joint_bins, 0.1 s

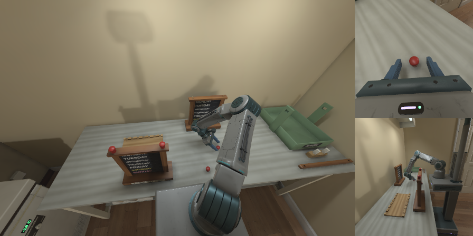R joints 39 66 38 109 -82 85 -5, 433 -217 41, -39 -66 -64, -86 51 -1, 63. Torso joints 605. Base. Camera 4 138 800, 70 -10 -71, -14 -99 0

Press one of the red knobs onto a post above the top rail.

129 130 126 128 126 126 129 146 128 128 128 128
